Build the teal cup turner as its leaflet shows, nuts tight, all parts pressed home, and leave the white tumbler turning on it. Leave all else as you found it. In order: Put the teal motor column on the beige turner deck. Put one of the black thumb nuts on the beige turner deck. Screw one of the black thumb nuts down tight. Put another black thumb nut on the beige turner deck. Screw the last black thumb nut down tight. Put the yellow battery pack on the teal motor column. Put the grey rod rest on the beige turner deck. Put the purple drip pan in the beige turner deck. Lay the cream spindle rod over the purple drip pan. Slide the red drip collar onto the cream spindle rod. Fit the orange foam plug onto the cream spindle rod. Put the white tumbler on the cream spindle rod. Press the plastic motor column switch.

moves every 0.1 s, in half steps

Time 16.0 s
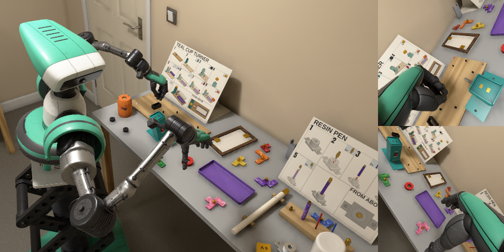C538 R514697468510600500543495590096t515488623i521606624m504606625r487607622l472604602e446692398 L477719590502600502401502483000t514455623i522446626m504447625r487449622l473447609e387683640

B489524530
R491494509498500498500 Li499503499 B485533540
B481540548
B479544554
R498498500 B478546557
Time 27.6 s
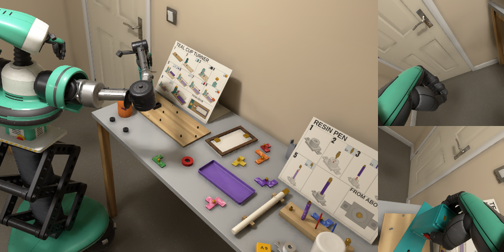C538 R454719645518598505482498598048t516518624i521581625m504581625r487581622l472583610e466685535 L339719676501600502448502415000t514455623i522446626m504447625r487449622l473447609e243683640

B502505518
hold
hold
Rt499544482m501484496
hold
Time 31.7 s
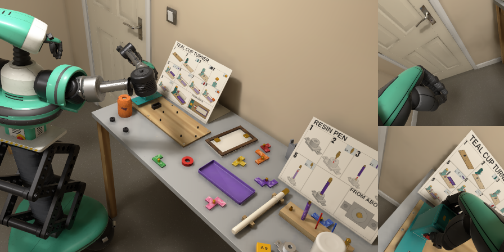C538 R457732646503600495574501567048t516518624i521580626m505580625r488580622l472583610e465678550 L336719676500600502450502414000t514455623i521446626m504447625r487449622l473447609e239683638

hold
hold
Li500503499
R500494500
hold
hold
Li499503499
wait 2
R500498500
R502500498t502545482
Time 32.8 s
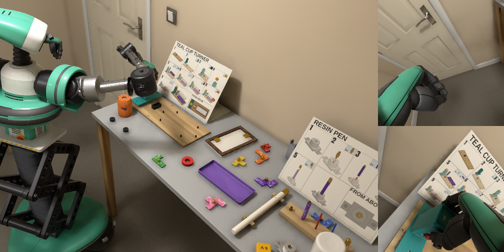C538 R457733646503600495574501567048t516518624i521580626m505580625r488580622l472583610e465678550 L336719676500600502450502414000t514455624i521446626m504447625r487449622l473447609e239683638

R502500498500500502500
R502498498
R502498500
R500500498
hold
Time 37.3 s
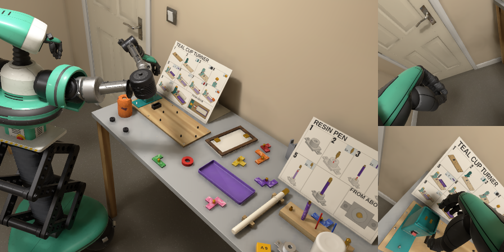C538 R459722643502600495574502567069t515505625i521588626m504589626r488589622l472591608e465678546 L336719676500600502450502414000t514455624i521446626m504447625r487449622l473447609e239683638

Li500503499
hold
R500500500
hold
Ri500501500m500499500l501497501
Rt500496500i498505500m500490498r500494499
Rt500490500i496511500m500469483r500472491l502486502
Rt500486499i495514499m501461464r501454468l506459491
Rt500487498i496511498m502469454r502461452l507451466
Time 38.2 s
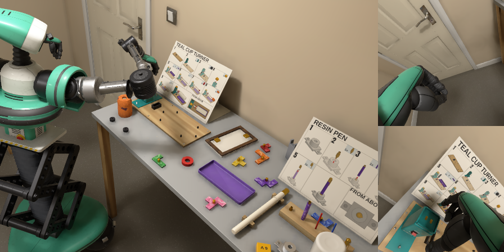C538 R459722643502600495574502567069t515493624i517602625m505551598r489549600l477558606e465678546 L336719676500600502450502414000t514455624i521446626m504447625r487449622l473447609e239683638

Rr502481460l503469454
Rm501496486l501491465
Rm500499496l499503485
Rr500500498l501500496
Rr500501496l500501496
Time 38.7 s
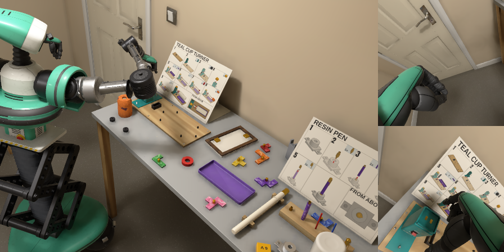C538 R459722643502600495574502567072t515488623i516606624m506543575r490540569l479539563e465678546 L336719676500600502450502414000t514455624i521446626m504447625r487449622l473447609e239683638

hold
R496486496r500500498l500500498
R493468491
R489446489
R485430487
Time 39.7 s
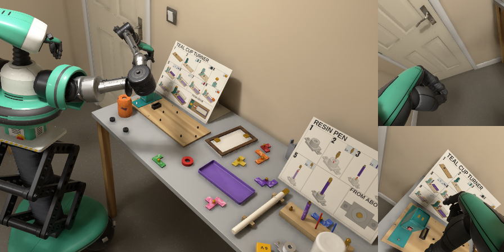C538 R456705640502600495574502567072t515488623i516606624m506543574r490540566l479539560e464673545 L336719676500600502450502414000t514455624i521446626m504447625r487449622l473447609e239683638

hold
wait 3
R502500498
R506498494500502500500
R513498491
R517498489500502502500
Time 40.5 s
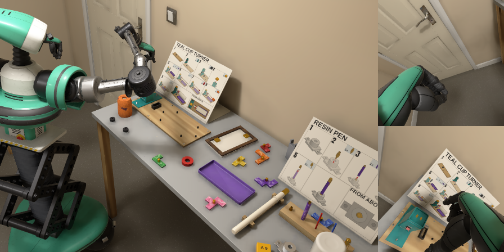C538 R458705638502600495574502567072t515488623i516606624m506543574r490540566l479539560e464674545 L336719676500600502450502414000t514455624i521446626m504447625r487449622l473447609e239683638

R519498487502504504500
R521498486502504504500e499508482
R524498482502504504500e498506478
R524498482502504504500e498506478
R526500482504504506500e500516478
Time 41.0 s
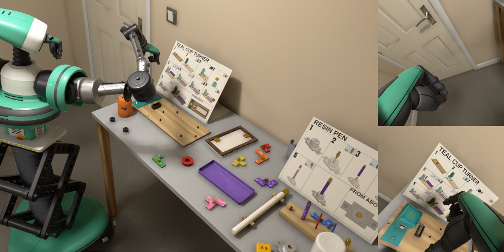C538 R463704635498600497577504564072t515488623i516606624m506543574r490540566l479539560e464677540 L336719676500600502450502414000t514455624i521446626m504447625r487449622l473447609e239683638

R526504482503502508500e500520478
R523506484503500510500e500524480
R519508485503500510500e501530486
R515510489505498510500e499534486
R510512495505496512500
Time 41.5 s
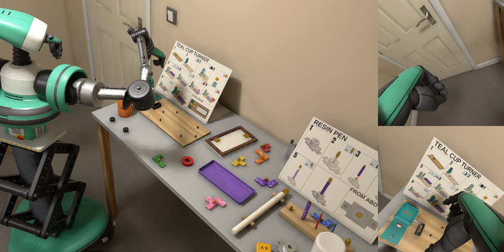C538 R468706632488599501576508565072t515488623i516606624m506543574r490540566l479539560e464684535 L336719676500600502450502414000t514455624i521446626m504447625r487449622l473447609e239682638

R504512500507494515500
R498516506507492515500e502536500
R491512513507488513500e500526502
R482512521507486513500e500508502
R476506528507482513500e500478500
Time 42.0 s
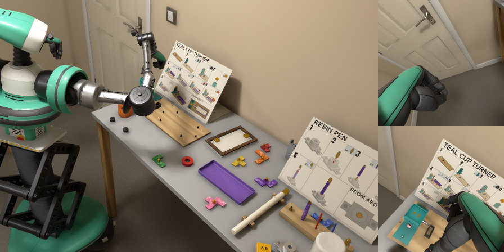C538 R465710635476597504568514572072t515488623i515606624m506543574r490540566l479539560e465690534 L336719676500600502450502414000t514455624i521446626m504447625r487449622l473447609e239683638

R467506534507480511500
R459502537509478509500e473364488
R452500542509476507500e509632587
R456488545510476505500e517662592
R422484570510462505500e520654626
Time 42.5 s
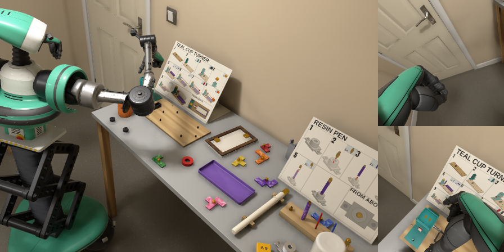C538 R461711639469595507558514580072t515488623i515606624m506543574r490540566l479539560e465691535 L335719676500600502450502414000t514455624i521446626m504447625r487449622l473447609e239683638

R390474592508452497500e511576635
R380470591507450493500e506528623
R400462572507458489500e501492592
R426470546505470490500e499478558
R441472531505474490500e499472542
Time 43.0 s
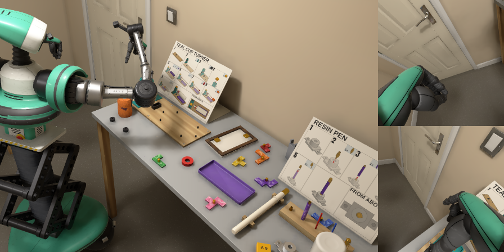C538 R436704657473596500526507596072t515488623i515606624m506543574r490540566l479539560e465698560 L335719676500600502450502414000t514455624i521446626m504447625r487449622l473447609e239682638

R448472528505476488500e497470540
R450472526505478486500e495470536
R450474524503480486500e493466534
R454476520503482486500e491462531
R461476517503484484500e492462525
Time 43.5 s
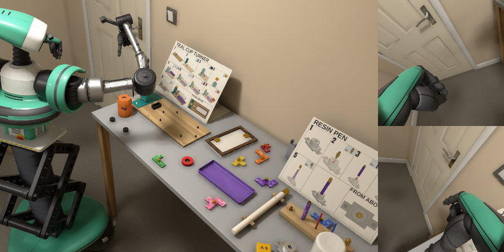C538 R424698662485599499508502600072t515488623i515606624m506543574r490540566l479539560e464689569 L336719676500600502450502414000t514455624i521446626m504447625r487449622l473447609e239682638

R469480512503486486500e492466519
R473482510501486486500e493470517
R479482508501490488500e493468511
R481486507501492488500e493474511
R486488505501494490500e496478506
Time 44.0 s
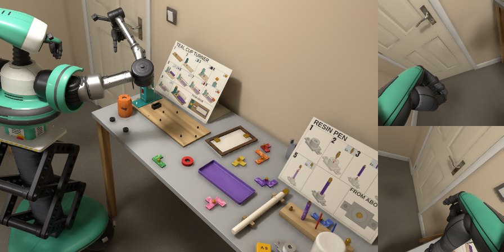C538 R419694665497600500498500600072t515488623i515606624m506543574r490540566l479539560e462681574 L336719676500600502450502414000t514455624i521446626m504447625r487449622l473447609e239682638

R490492503501494492500e496484506
R494492502e498488502
R496496500500498498500
R498498500
hold
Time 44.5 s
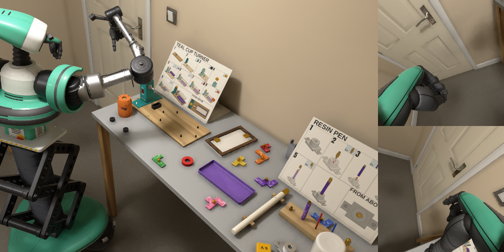C538 R418693665500600500496500600072t515488623i515606624m506543574r490540566l479539560e461678575 L336719676500600502450502414000t514455624i521446626m504447625r487449622l473447609e239683638

hold
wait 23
R495510492500490500500t500510501i500496501
R489522483500476500500t500516502i500491502
R484536473500464500500t500516501i500489501
R479544464500454500500t500514500i500487500
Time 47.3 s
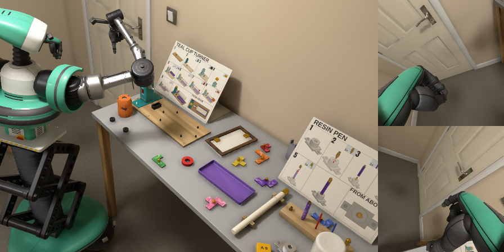C538 R416697662500600500481500598053t515502624i516596626m506543574r490540566l479539560e462681572 L336719676500600502450502414000t514455624i521446626m504447625r487449622l473447609e239683638

R475550460500448500500t500512500i500489500
R473552460500444500500t500512500i500488500
R473552460500444500500t500506500i500487500
R475552460500446502500t500503500i500488500
R477550462500448502500t500502500i500495500e504514480
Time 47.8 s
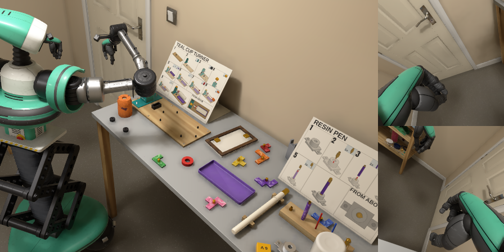C538 R409710652500600500438500579029t515516624i516576625m506543574r490540566l479539560e465688564 L336719676500600502450502414000t514455624i521446626m504447625r487449622l473447609e239683638

R479546464500452502500i500497500
R484534473500462500500t500503500
R487524481498474500500i500496500
R493510491t501511499i501487498m500500498r500501498l500501498
R498504498500496500500t500502500i500498500m500501500r500500499l500501500
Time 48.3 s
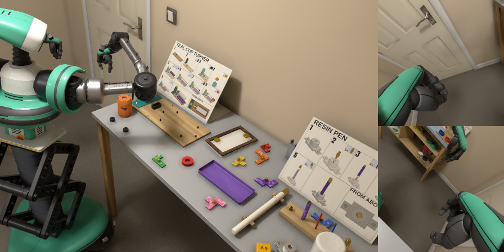C538 R406718645500600500418500557021t515521624i516570625m506543574r490540566l479539559e465690562 L336719676500600502450502414000t514455624i521446626m504447625r487449622l473447609e239682638

Rt500499500i499504500
Rm500500501r500500501l500500501
hold
hold
B499499501
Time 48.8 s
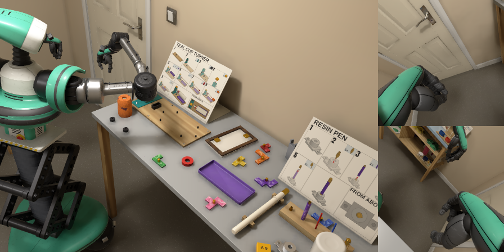C538 R406718645500600500418500557024t515520624i515573625m506543574r490540566l478540560e465690562 L336719676500600502450502414000t514455624i521446626m504447625r487449622l473447609e239682638

B497494502
B493488504
B489481506
B485475508
R502498494 B482469510
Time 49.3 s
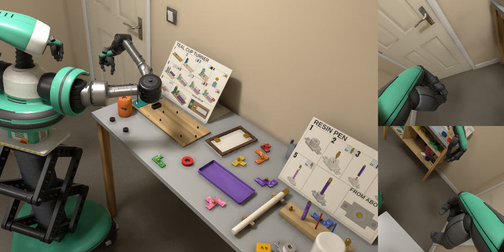C538 R411718639500600500417500555024t515520624i515574625m506543574r490540566l478540560e471690558 L340719669500600502451502413000t514455624i521446626m504447625r487449622l473447609e243682630

B479465512
B477461513
B476457514
B474454515
B473452515
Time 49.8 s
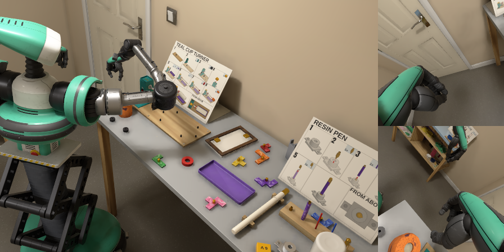C538 R423718625500600500414500551024t515520624i515574625m506543574r490540566l478540560e487690547 L351719651500600502456502410000t514455624i521446626m504447625r487449622l473447609e256682608

B472452515
B473452516
B473454516
B475456514
B476460513
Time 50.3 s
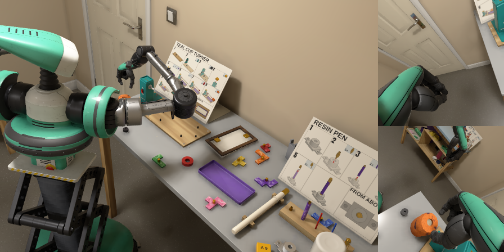C538 R438718609500600500412500547024t515520624i515574625m506543574r490540566l478540560e506690535 L365719631500600503461502408000t514455624i521446626m504447625r487449622l473447609e272682584

B479464512
B482469511
B485474508
B488480506
B492486504
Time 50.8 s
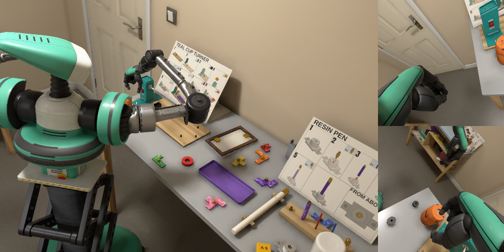C538 R447718601500600500410500544024t515520624i515574625m506543574r490540566l478540560e518690528 L373719620500600503463502407000t514455624i521446626m504447625r487449622l473447609e283682568

B496493503
hold
hold
hold
hold
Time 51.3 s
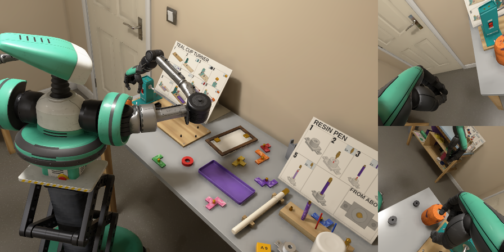C538 R447718600500600500410500543024t515520624i515574625m506543574r490540566l478540560e520690527 L373719619500600502464502407000t514455624i521446626m504447625r487449622l473447609e284682566

hold
hold
hold
R495512492500488500500
R490526479500472500500
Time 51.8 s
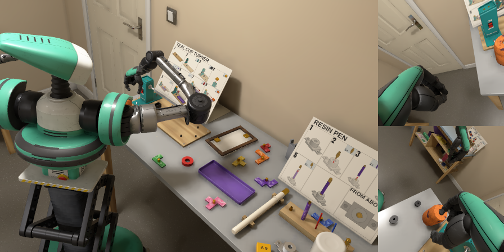C538 R447719599500600500409500541024t515520624i515574625m506543574r490540566l478540560e520691527 L374719619500600502464502407000t514455624i521446626m504447625r487449622l473447609e284682566

R485540467500458500500
R481550458500448500500
R480556454500442500500
R478558454498440500500
R478556454498438500500
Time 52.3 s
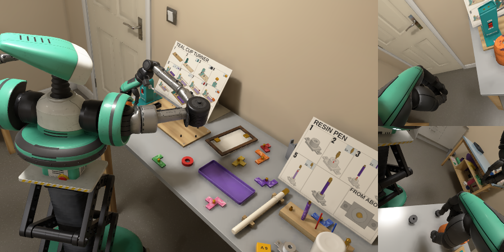C538 R442733588500600500400500491024t515520624i515574625m506543574r490540566l478540560e519696529 L374719619500600502464502407000t514455624i521446626m504447625r487449622l473447609e284682566

R477558456500440500500e488516527
R481564458500446500500
R483566465500454500500
R490560477500472500500
R495548492500488500500
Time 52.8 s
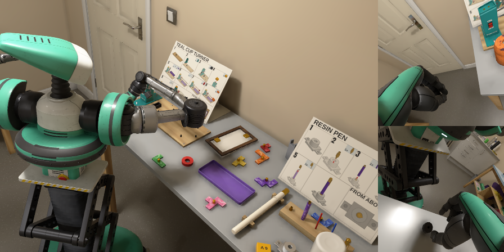C538 R438749579500600500411500454024t515520624i515574625m506543574r490540566l478540560e516701534 L374719619500600502464502407000t514455624i521446626m504447625r487449622l473447609e284682566

R500528498
hold
hold
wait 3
R502498500
hold
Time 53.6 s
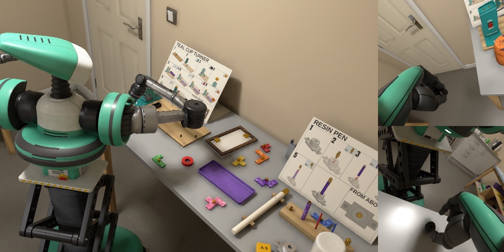C538 R438751579500600500411500454024t515520624i515574625m506543574r490540566l478540560e516702534 L374719619500600502464502407000t514455624i521446626m504447625r487449622l473447609e284682566

R500498500
hold
hold
R500504504500508500500
R497510508500514498500
R497530508500516498500
